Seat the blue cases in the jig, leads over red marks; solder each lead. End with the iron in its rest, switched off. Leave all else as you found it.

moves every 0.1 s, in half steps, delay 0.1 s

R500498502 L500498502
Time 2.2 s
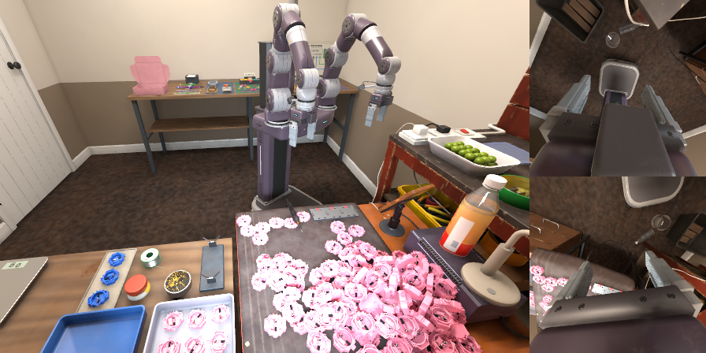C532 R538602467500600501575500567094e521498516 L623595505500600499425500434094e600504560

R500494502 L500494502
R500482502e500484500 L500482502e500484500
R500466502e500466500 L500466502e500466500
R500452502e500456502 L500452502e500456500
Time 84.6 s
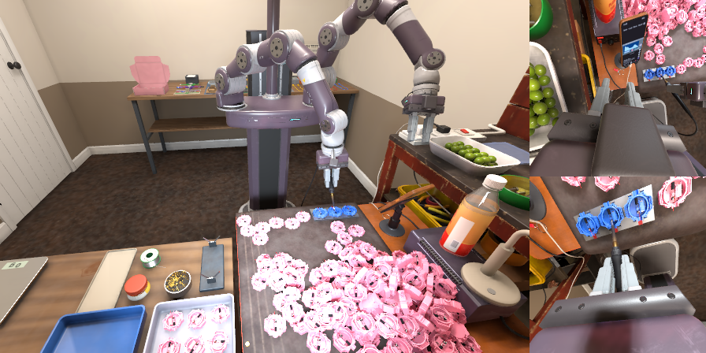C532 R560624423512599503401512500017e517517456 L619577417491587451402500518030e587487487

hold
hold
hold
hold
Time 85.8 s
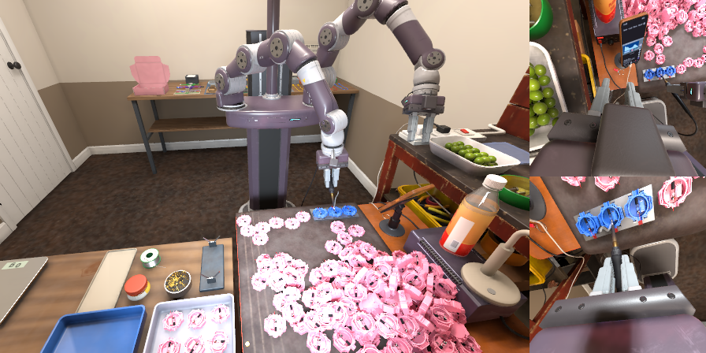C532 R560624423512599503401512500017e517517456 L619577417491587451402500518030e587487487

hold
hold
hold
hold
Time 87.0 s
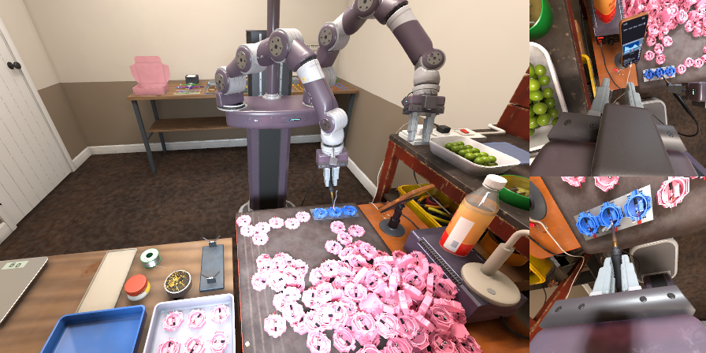C532 R558621423512599503401512501017e516515457 L619577417491587451402500518030e587487487

R423476465497514504500
R404486456495518503500
R396492453495520505500
R394496453497522506500
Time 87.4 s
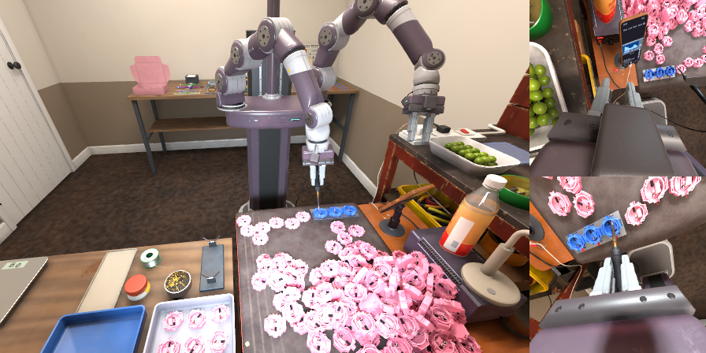C532 R540617414510600499401510512017e506509453 L619577417491587451402500518030e587487487

R394496453497520506500
R394498455495520505500
R392496452495520505500
R390496452497520508500
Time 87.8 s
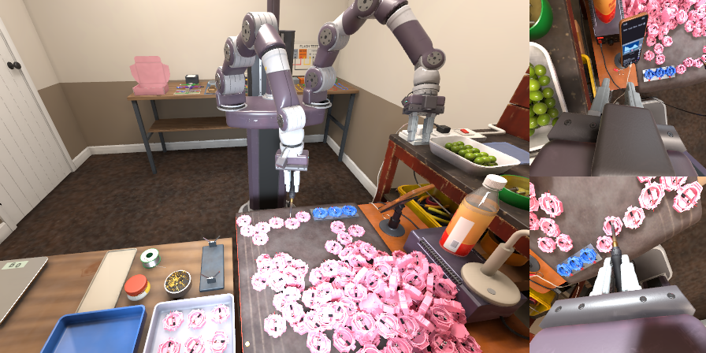C532 R518617404506600496404507527017e494506448 L619577417491587451402500518030e587487487

R392496452497520508500
R392496452497522506500
R392496452495520505500
R392496452497520508500
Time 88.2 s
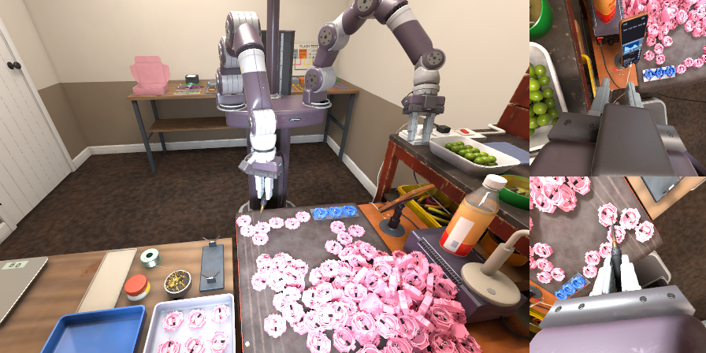C532 R499617396502600494408505539017e486507444 L619577417491587451402500518030e587487487

R392498452497520508500
R392500454497518508500
R394502455497516506500
R392508456497514506500
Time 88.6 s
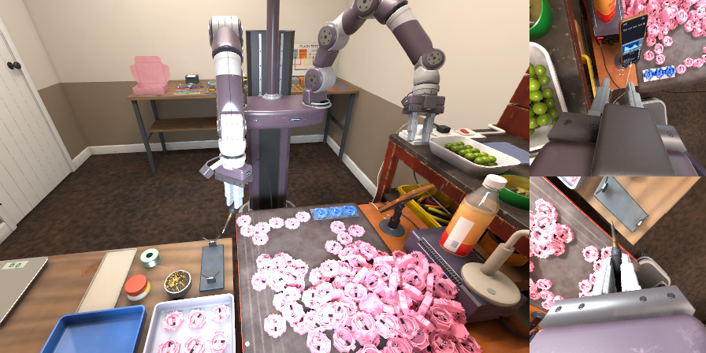C532 R474617384497600492415501552017e472511439 L619577417491587451402500518030e587487487

R393514459497512504500
R395520459497508504500
R395524461497506504500
R397530463
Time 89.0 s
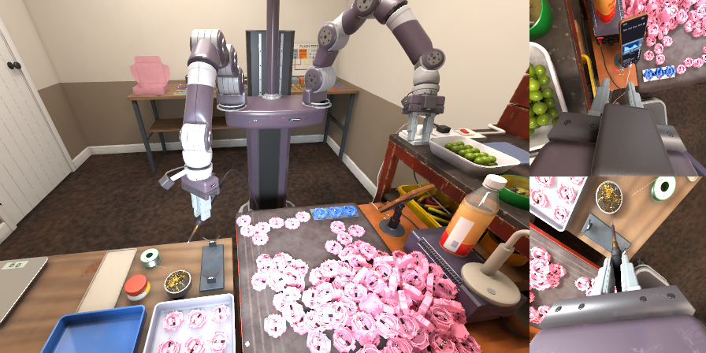C532 R452621376494599492418500558017e460519434 L619577417491587451402500518030e587487487

R400534464
R418542471
R439544478
R467536489
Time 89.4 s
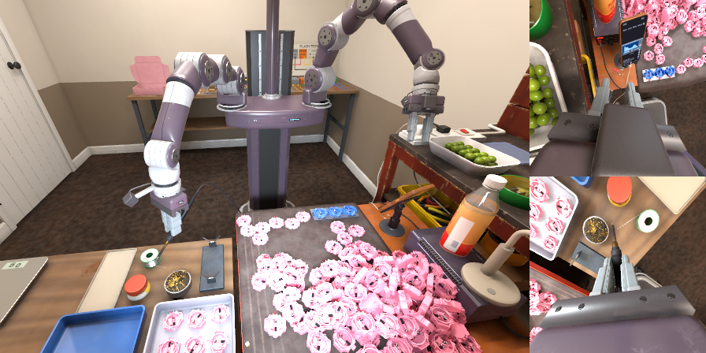C532 R435630369494599492419500558017e450533431 L618577417491587451402500518030e587487487

R490522496
R500510500
hold
R500498502
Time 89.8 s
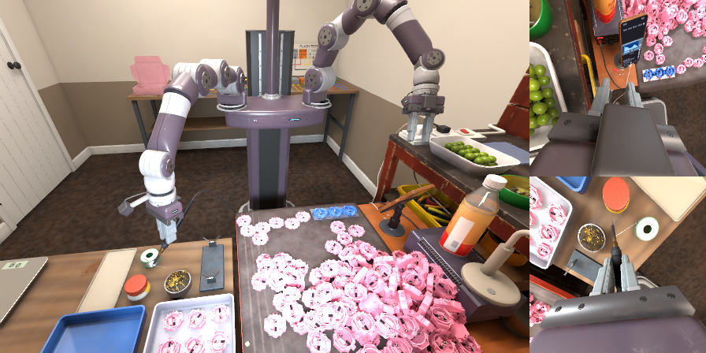C532 R434634369493599491419500558017e449537430 L618577417491587451402500518030e587487488

hold
hold
hold
R502498502
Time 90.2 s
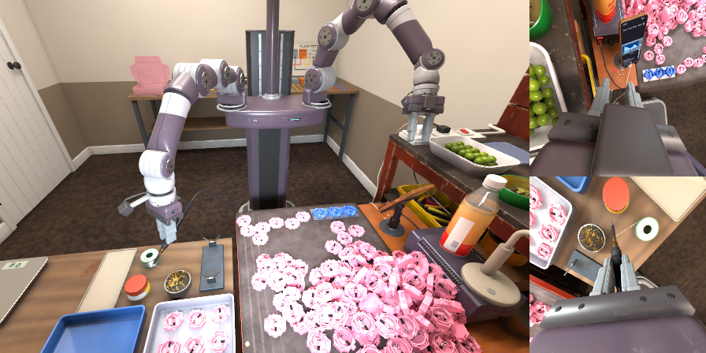C532 R433634369493599491419500558017e449537430 L618577417491587451402500518030e587487487

R504498503
hold
hold
hold
